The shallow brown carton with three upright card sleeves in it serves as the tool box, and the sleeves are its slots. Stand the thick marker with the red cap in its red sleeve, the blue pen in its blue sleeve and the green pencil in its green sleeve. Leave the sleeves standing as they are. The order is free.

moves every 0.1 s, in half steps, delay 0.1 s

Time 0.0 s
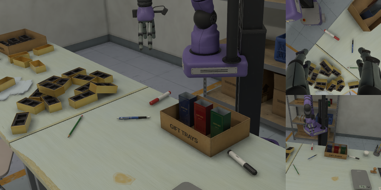C525 R501619629500600500487500401126t518426647i518574647m482574647r482426647e551535692

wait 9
R500502500
R500516497500506500500t500506500i500494500m500494500r500506500
R499530492500514500500t500512500i500489500m500489500r500511500
R499534492500524500500t500511500i500489500m500489500r500511500
R499532494500532500500t500509499i500490499m500490499r500510499
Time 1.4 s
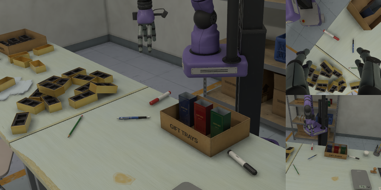C525 R501623628500600500480500402114t518435647i518565647m482565647r482435647e550536690

R499532494500534500500t500506500i500489500m500489500r500511500
R499532492500534500500t500505500i500489500m500489500r500511500
R499530492500536500500t500505500i500488500m500488500r500512500
R499530494500536500500t500507500i500489498m500489498r500511498
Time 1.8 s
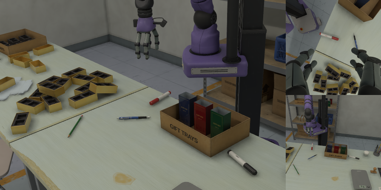C525 R501630626500600500455500411093t518444647i518552647m482552647r482448647e548538687

R499530494500536500500t500508500i500489493m500489493r500511493
R499530494499536502500t500508500i500488487m500488487r500512487
R500530493499536502500t500509497i500488486m500488486r500512486
R500530493500536500500t500509493i500496493m500496493r500504493
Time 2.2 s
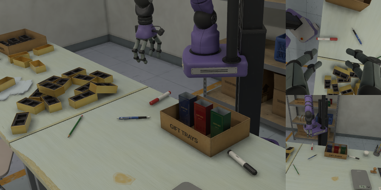C525 R501637625500600500431500427067t518453647i518536637m482536637r482464637e547539683

R498530493500534500500t500509490i500496496m500496496r500504496
R498530493500534500500t500511487
R500532493500536500500t500510495i500496498m500496498r500504498
R500532493500536500500t500510500i500485494m500485494r500515494
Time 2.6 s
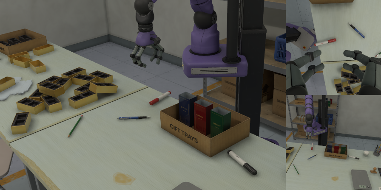C525 R500644623500600500414500449048t518467634i518530631m482530631r482470631e545541679

R499530494500536500500t500497501i500500499m500500499r500500499
R498530493499536502500t500498496i500504501m500504501r500496501
R498530493499536502500t500498497
R500530493500536500500t500501497
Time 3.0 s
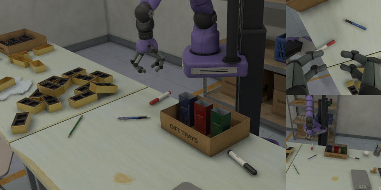C525 R500652622500600500403500475044t518469633i518528630m482528630r482472630e544544675

R499530494500536500500
R499532494500534500500
R499530494500534500500
R499530494500536500500
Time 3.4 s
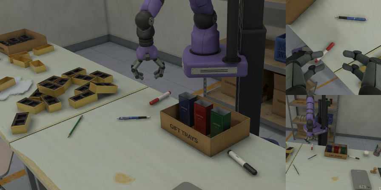C525 R500659620500600500400500502045t518470631i518530630m482530630r482470630e543547670

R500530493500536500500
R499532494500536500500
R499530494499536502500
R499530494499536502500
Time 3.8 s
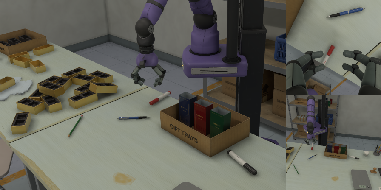C525 R500666619500600500405500530045t518470631i518530630m482530630r482470630e543550665

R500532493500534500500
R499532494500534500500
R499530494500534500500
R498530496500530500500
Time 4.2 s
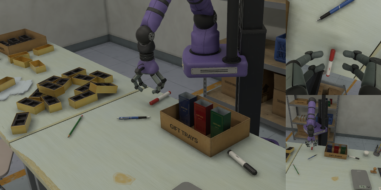C525 R499673617500600500417500555045t518470631i518530630m482530630r482470630e543554660

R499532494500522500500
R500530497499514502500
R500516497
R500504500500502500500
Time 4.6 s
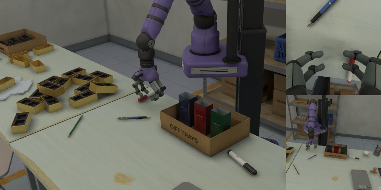C525 R499679616500600500426500567045t518470631i518530630m482530630r482470630e542558657

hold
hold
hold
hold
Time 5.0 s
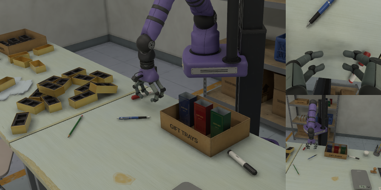C525 R499680616500600500426500567045t518470631i518530630m482530630r482470630e542558657

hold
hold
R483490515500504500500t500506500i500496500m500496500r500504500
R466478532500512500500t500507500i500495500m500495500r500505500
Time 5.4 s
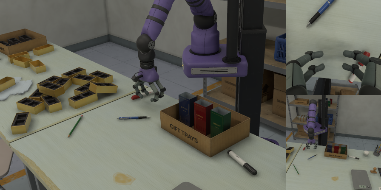C525 R499679617500600500426500568045t518470631i518530630m482530630r482470630e541557657

R449472547500522500500i500495500m500495500r500505500
R438472555500528500500t500501500i500498500m500498500r500502500
R432488559500530500500t500502499i500493498m500493498r500507498
R439508554500528500500t500498500i500498500m500498500r500502500
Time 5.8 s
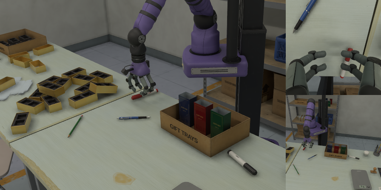C525 R486674628500600500440500580033t518476631i518525630m482525630r482475630e536555663

R459526534500520500500t500500499i500496499m500496499r500504499
R482532517500512500500t500507497i500489496m500489496r500511496
R496522505t500501500i500498500m500498500r500502500
R499508502i500504502m500504502r500496502
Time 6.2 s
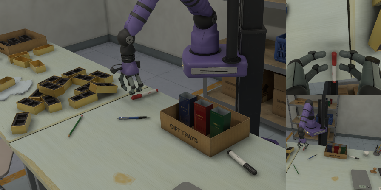C525 R479679634500600500451500587021t518480629i518517628m482517628r482483628e531559663

R500500500t500497502i500507503m500507503r500493503
hold
R500502500
R498514499500502500500
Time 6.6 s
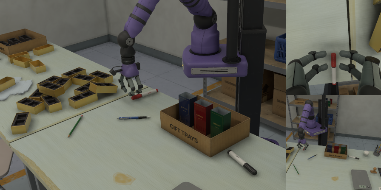C525 R479680634500600500451500587030t518477631i518523631m482523631r482477631e531559663

R498530499500504500500
R498540499500504500500
R500542500500504500500
R500534500
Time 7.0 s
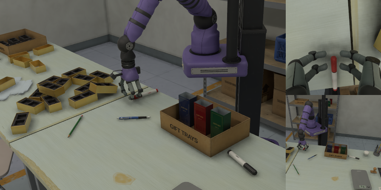C525 R479687634500600500453500588030t518477631i518523631m482523631r482477631e528564660

R500522500
R502512501
hold
hold
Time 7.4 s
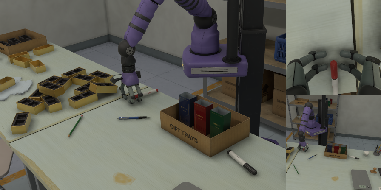C525 R478690634500600500454500589029t518477630i518523630m482523630r482477630e527565659

R502508501t500506501i500495501m500495501r500505501
R502504501i500490501m500490501r500510501
Ri500490501m500490501r500510501
R502504501t500502500i500495500m500496500r500504500
Rt500502500i500497500m500501500r500499500
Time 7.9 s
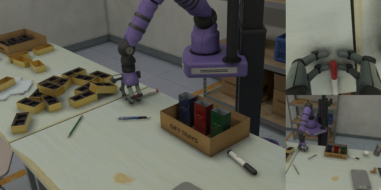C525 R478689634500600500454500589015t518483630i518514630m482515631r482485631e527565660

Rt500502500
Rt500503500
Rt500499500i500499500m500498500r500502500
Rt500502499i500495498m500494498r500506498
Rt500504498i500492496m500490496r500510496
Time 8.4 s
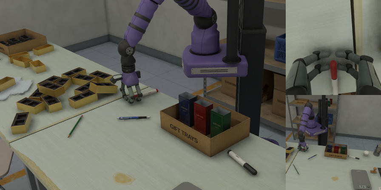C525 R478690634500600500454500589010t518486630i518512630m482516630r482484630e527565659

R503500500t500505497i500492495m500490495r500510495
R503486500t500503498i500495497
R504466498499498502500i500498499m500491496r500509496
R506446495496494505500
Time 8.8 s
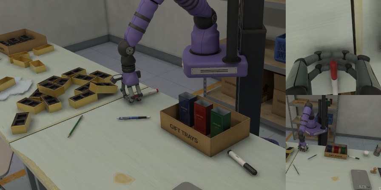C525 R479688634500600500454500589000t518490627i518504626m482514629r482486629e529562660

R505460494499494504500
Rt500499500i500500501m500492496r500508496
R500500500500498500500t500499501i500501501m500492497r500508497
Rm500493497r500507497
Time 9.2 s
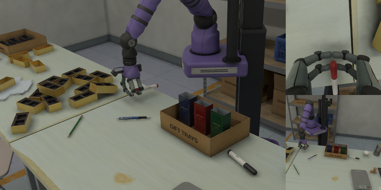C525 R479681633498600499451500587000t518489627i518504626m482514629r482486629e532559662

hold
Rt500499500i500501500
Rm500494497r500506497
hold
R500490500m500493497r500507497
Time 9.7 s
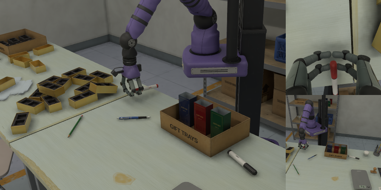C525 R480681633498600499450500587002t518488628i518505627m482515630r482485630e532559662

R501474498t500501499i500499499m500492496r500508496
R505454496498496503500i500498499
R512438491495488506500m500491496r500509496
R515432487493480512500t500501500
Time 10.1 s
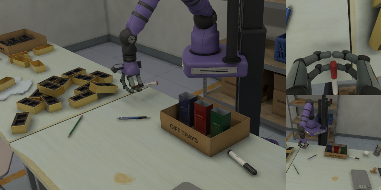C525 R480674632496600497448500585000t518489627i518504626m482515630r482486630e537553666

R516434482491474516500
R520440480488470516500
R524444478486470515500m500492496r500508496
R525448477485470513500i500501500
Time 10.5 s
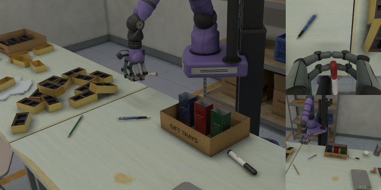C525 R484660628486598487432500573000t518489627i518504626m482514630r482486630e545544675

R528450473485470513500t500499501i500501501m500493497r500507497
R527452471483470512500
R530454467482468511500i500501501
R530456467482470511500
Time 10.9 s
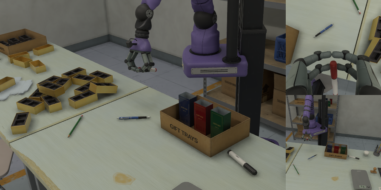C525 R490648621481594471416500555000t518489628i518505627m482515630r482486630e550538685

R533458467482470511500m500494497r500506497
R532460464481470508500
R532462464481470505500
R534464463479470504500
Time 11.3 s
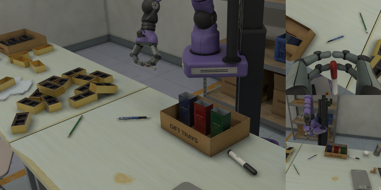C525 R497639613483587454406499534001t518488628i518505627m482515630r482485630e552535693

R535466461478470506500
R535468461478468503500
R536470460479468501500
R534472458479468501500
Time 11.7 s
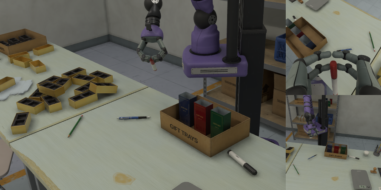C525 R505632604493578437401500511001t518488628i518505627m482515630r482485630e549534698

R537474458477468500500
R536474457477470497500
R536476457477470497500
R537478455478468496500
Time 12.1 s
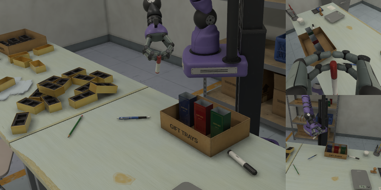C525 R514625594509566425401500488001t518488628i518505627m482515630r482485630e542537699

R537480455479468494500
R537482455479470494500e456524482
R537484455479470494500
R538486454479470491500
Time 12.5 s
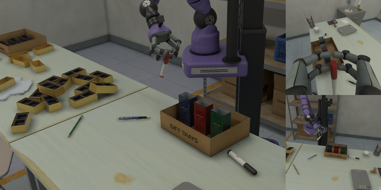C525 R523621583530553421407500464001t518488628i518505627m482515630r482485630e532542695

R538488454480470490500
R539490452481470488500
R539492452483470487500
R539494452484470488500
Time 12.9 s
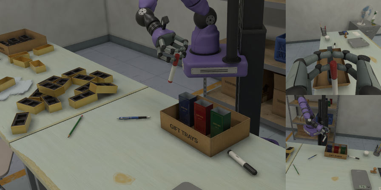C525 R532618573552538424417500444001t518488628i518505627m482515630r482485630e520552687

R540494450486474489500
R539496452489482492500
R532498461494490495500
R524498475
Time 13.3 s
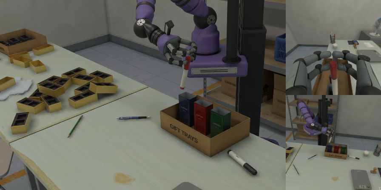C525 R541617562567527431429500430001t518488628i518505627m482515630r482485630e515562677

R511498488
hold
hold
hold
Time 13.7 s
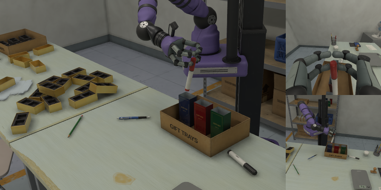C525 R543616560568526431429500430001t518488628i518505627m482515630r482485630e515562676

R516498489495500494500
R531498476490500490500
R537506471485500486500
R538516474484500485500
